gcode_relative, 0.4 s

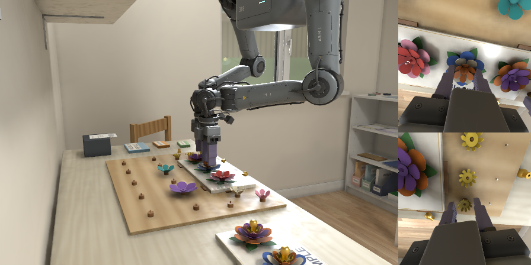R 184 -216 40, 0 0 -100, 27 -96 0, 38. L 244 -2 60, -1 0 -100, 1 -100 0, 41. Base. Camera 657 1015 381, -34 -92 -20, -94 35 -1

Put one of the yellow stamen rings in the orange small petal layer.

T1 G91 G1 X0.1 Y-0.1 Z2.0 A0.0 B0.0 C0.0 S28.7
T2 G91 G1 X-0.1 Y0.9 Z0.9 A0.0 B0.0 C0.0 S50.1
